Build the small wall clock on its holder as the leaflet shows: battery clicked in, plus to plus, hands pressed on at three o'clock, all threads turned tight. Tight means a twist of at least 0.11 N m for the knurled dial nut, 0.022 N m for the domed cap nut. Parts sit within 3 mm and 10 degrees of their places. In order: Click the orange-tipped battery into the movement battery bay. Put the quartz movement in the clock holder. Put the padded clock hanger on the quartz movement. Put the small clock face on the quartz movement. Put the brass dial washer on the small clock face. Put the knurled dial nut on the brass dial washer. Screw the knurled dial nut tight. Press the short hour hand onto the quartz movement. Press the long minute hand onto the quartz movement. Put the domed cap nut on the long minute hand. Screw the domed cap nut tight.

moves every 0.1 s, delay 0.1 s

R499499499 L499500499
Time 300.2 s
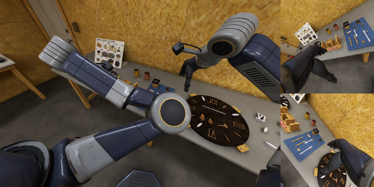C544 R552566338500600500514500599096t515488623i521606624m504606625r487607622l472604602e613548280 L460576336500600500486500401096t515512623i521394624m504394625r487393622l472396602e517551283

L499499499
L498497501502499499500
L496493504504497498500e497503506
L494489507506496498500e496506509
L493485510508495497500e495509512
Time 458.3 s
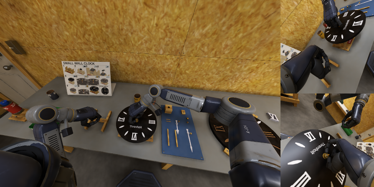C544 R495631324498600500404498470000t508537606i527557608m506545570r490542562l478541556e588573300 L438622314500600500432500426000t517460606i520449608m506456568r490459560l478460555e424631250

Rt507504497
Rt508504497i496495496
Rt508504497i495495496
Rt509505497
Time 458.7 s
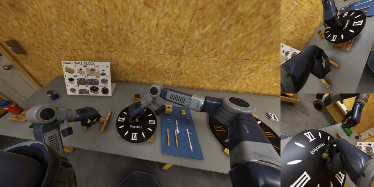C544 R495631324498600500404498470000t509536606i525557609m506545570r490542562l478541556e588573300 L438622314500600500432500426000t517460606i520449608m506456568r490459560l478460555e424631250

Rt509505497i497494497
Rt508506497
Ri499494497
Rt504497500i499503500
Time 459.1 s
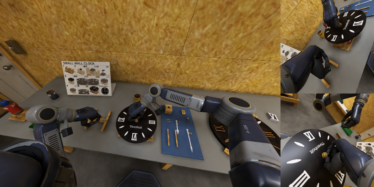C544 R495631324498600500404498471003t515534607i519559609m506545570r490542562l478541556e588573300 L438622313500600500432500426000t517460606i520449608m506456568r490459560l478460555e424631250

Rt503496500i499506500
Rt501496500
Rt496498500i504503500
Rt490501500i508499500
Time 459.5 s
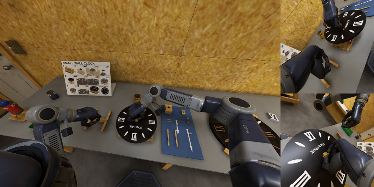C544 R495631324498600499405498470009t518530607i518564608m506545570r490542562l478541556e588573300 L438622313500600500432500426000t517460606i520449608m506456568r490459560l478460555e424631250

Rt488502500i511496500
Rt491503500i507495500
Rt498505500i502493499
Rt503508498i496492497
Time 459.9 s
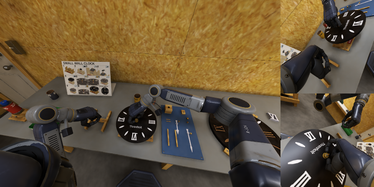C544 R495631324498600499405498470006t506532607i529561609m506545570r490542562l478541556e588573300 L438622314500600500432500426000t517460606i520449608m506456568r490459560l478460555e424631250

Rt506510497i494491496
R501500499t506506498i495493497
hold
Rt507504498i497494497
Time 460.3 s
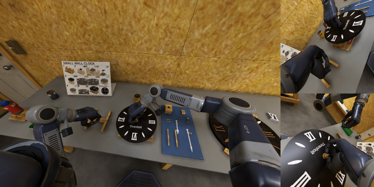C544 R495631324498600500404498470000t508537606i526557608m506545570r490542562l478541556e588573300 L438622314500600500432500426000t517460606i520449608m506456568r490459560l478460555e424631250

Rt507504498i496494497
Rt508504497i496495496
Rt509504497i496495496
Rt509505497i497494496
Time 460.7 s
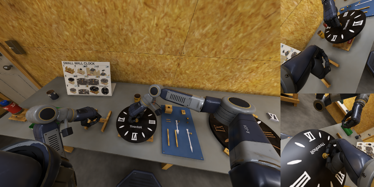C544 R495631324498600500404498470001t510535606i523558609m506545570r490542562l478541556e588573300 L438622314500600500432500426000t517460606i520449608m506456568r490459560l478460555e424631250

Rt509506497
Ri499493497
Rt504498500i499502500
Rt503497500i499505500
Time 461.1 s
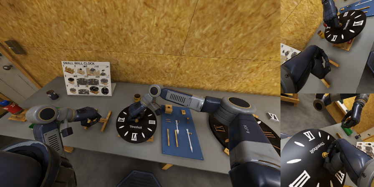C544 R495631324498600500404498471003t516534607i519559608m506545570r490542562l478541556e588573300 L438622313500600500432500426000t517460606i520449608m506456568r490459560l478460555e424631250

Rt501496500i499506500
Rt498497500i502504500
Rt492499500i507500500
Rt489502500i511497500
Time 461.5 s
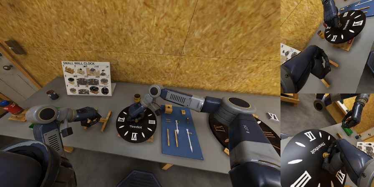C544 R495631324498600499405498470010t517530607i518565608m506545570r490542562l478541556e588573300 L438622313500600500432500426000t517460606i520449608m506456568r490459560l478460555e424631250

Rt489503500i509495500
Rt495505500i504494500
Rt501507499i498492498
Rt506509498i495491497
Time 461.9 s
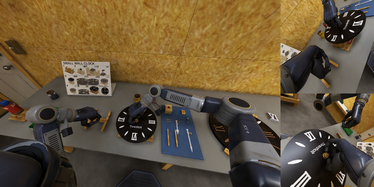C544 R495631324498600499405498470005t505533607i529560608m506545570r490542562l478541556e588573300 L438622314500600500432500426000t517460606i520449608m506456568r490459560l478460555e424631250

Rt507507498i495492497
hold
Rt507504498i496494497
Ri495495496
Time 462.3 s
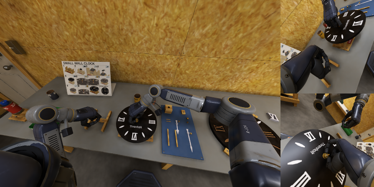C544 R495631324498600500404498470000t508537607i527557608m506545570r490542562l478541556e588573300 L438622314500600500432500426000t517460606i520449608m506456568r490459560l478460555e424631250

Rt508504497
Rt508505497i495495496
Rt509505496
Rt509506496i497494496
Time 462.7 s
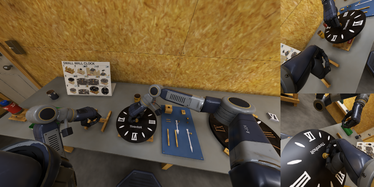C544 R495631324498600500404498470002t510535607i522559609m506545570r490542562l478541556e588573300 L438622313500600500432500426000t517460606i520449608m506456568r490459560l478460555e424631250

Ri499493497
Rt504498500i498500500
Rt502498500i499503500
Rt502496500i499505500
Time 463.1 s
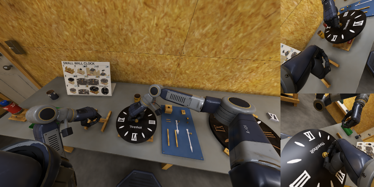C544 R495631324498600500404498470004t517533607i518560608m506545570r490542562l478541556e588573300 L438622313500600500432500426000t517460606i520449608m506456568r490459560l478460555e424631250

Rt500497500i501504500
Rt495499500i505502500
Rt490501500i510498500
Rt488503500i511496500
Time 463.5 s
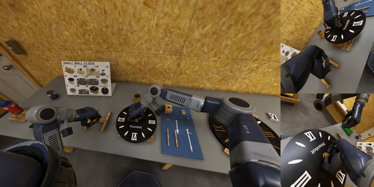C544 R495631324498600499405498470010t517530607i519564608m506545570r490542562l478541556e588573300 L438622313500600500432500426000t517460606i520449608m506456568r490459560l478460555e424631250

Rt492504499i506495499
Rt499506499i500493498
Rt504508498i495491497
Rt506509498i494491497
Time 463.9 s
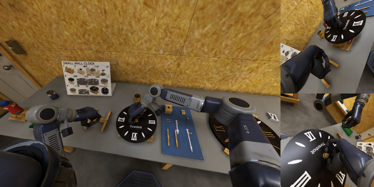C544 R495631324498600499405498470003t506534606i529559608m506545570r490542562l478541556e588573300 L438622314500600500432500426000t517460606i520449608m506456568r490459560l478460555e424631250

Rt506505499
Ri496494497
Rt507504498
Rt508504497i497494496
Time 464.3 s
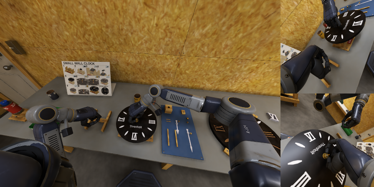C544 R495631324498600500404498470000t508537607i525557608m506545570r490542562l478541556e588573300 L438622314500600500432500426000t517460606i520449608m506456568r490459560l478460555e424631250

Rt508504497i496495496
Rt509505496
Rt509506497i496494497
hold
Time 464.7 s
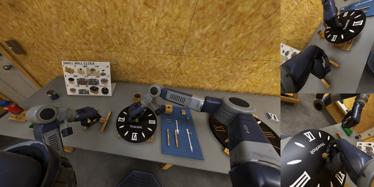C544 R495631324498600500404498470002t511535607i521559608m506545570r490542562l478541556e588573300 L438622313500600500432500426000t517460606i520449608m506456568r490459560l478460555e424631250

Rt507507497i499493497
Rt503498499i499502500
Rt502497499i499505500
Rt501497499
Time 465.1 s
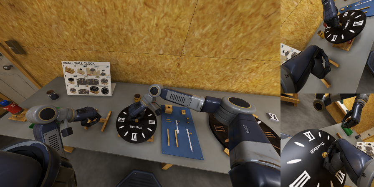C544 R495631324498600500404498470004t517533607i518560608m506545570r490542562l478541556e588573300 L438622313500600500432500426000t517460606i520449608m506456568r490459560l478460555e424631250

Rt497498500i503503500
Rt492500500i508499499
Rt488502501i511497500
Rt490503500i508495500
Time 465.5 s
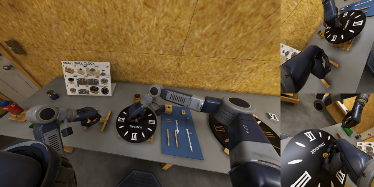C544 R495631324498600499405498470009t514530606i521564608m506545570r490542562l478541556e588573300 L438622313500600500432500426000t517460606i520449608m506456568r490459560l478460555e424631250

Rt496505500i503494500
Rt503508499i498492498
Rt507509498i495491497
Rt507506498
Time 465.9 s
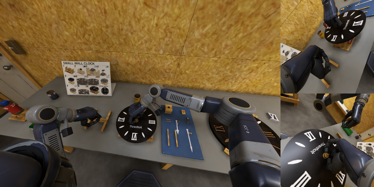C544 R495631324498600499405498470001t506535606i528558608m506545570r490542562l478541556e588573300 L438622314500600500432500426000t517460606i520449608m506456568r490459560l478460555e424631250

Ri495494497
Rt506504497
Rt507504497i495494496
Rt508504497i496494496
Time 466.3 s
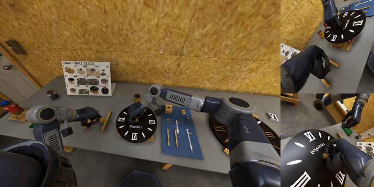C544 R495631324498600500404498470000t508536607i525557609m506545570r490542562l478541556e588573300 L438622314500600500432500426000t517460606i520449608m506456568r490459560l478460555e424631250

Rt509505497i496495496
Ri497494496
Rt508506496i497494496
Rt507507496
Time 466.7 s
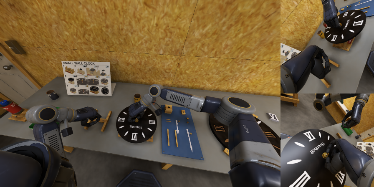C544 R495631324498600500404498470003t512534607i521560609m506545570r490542562l478541556e588573300 L438622313500600500432500426000t517460606i520449608m506456568r490459560l478460555e424631250

Rt504498500i498501500
Rt503497500i500504500
Rt502496500i500505500
Rt499498500i502504500
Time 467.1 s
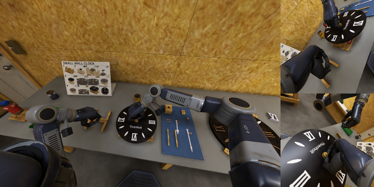C544 R495631324498600499405498470006t517532607i518561608m506545570r490542562l478541556e588573300 L438622313500600500432500426000t517460606i520449608m506456568r490459560l478460555e424631250

Rt493500500i505501500
Rt489502500i510497500
Rt488503500i509495500
Rt494504499i506494499
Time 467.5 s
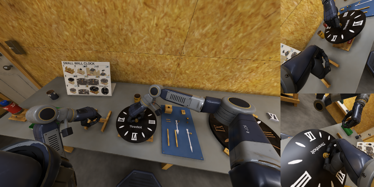C544 R495631324498600499405498470009t512531607i523564609m506545570r490542562l478541556e588573300 L438622313500600500432500426000t517460606i520449608m506456568r490459560l478460555e424631250

Rt500506499i499493498
Rt505509498i495491497
Rt506509498i494491497
Rt507505498i496494497
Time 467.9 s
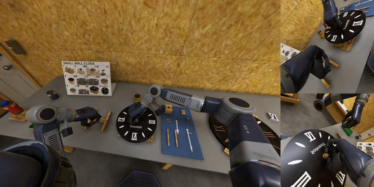C544 R495631324498600500405498470000t507536606i527557607m506545570r490542562l478541556e588573300 L438622314500600500432500426000t517460606i520449608m506456568r490459560l478460555e424631250

hold
Rt508505497i496494496
Rt508505497i495495496
Rt508506497
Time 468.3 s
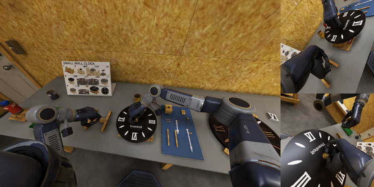C544 R495631324498600500405498470001t509535607i526557609m506545570r490542562l478541556e588573300 L438622314500600500432500426000t517460606i520449608m506456568r490459560l478460555e424631250

Rt509506496i496494496
Ri497493496
Rt507507496
hold
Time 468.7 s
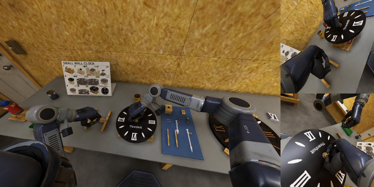C544 R495631324498600500404498470004t515533607i520560609m506545570r490542562l478541556e588573300 L438622313500600500432500426000t517460606i520449608m506456568r490459560l478460555e424631250

Rt502499499i499502500
Rt501497499i499505500
Rt499497499i500505500
Rt495499500i504503500
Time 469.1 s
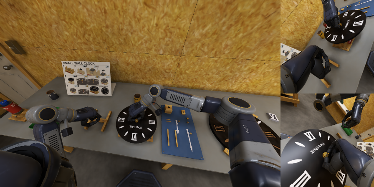C544 R495631324498600499405498470006t518532606i518561608m506545570r490542562l478541556e588573300 L438622313500600500432500426000t517460606i520449608m506456568r490459560l478460555e424631250

Rt490501500i508499500
Rt488503500i510496499
Rt491503500i507495500
Rt498505500i502494499
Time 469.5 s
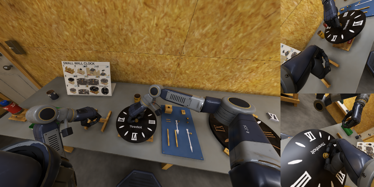C544 R495631324498600499405498470008t509531606i525563608m506545570r490542562l478541556e588573300 L438622313500600500432500426000t517460606i520449608m506456568r490459560l478460555e424631250

Rt504508499i497492498
Rt507510498i495491497
Rt507506498
R501500499i496494497
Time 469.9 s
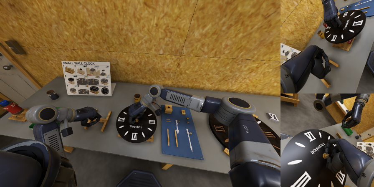C544 R495631324498600499405498470000t508537606i527557608m506545570r490542562l478541556e588573300 L438622314500600500432500426000t517460606i520449608m506456568r490459560l478460555e424631250

Rt507504497
Rt507504497i495495496
Rt507505497
Rt508505497i495495496
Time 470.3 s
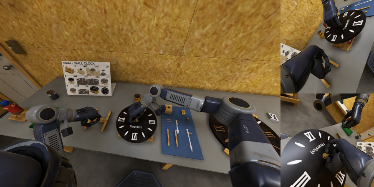C544 R495631324498600500405498470001t509535607i525557608m506545570r490542562l478541556e588573300 L438622314500600500432500426000t517460606i520449608m506456568r490459560l478460555e424631250

Rt509506497
Ri498494497
Rt507507496
Rt504498499i499501500
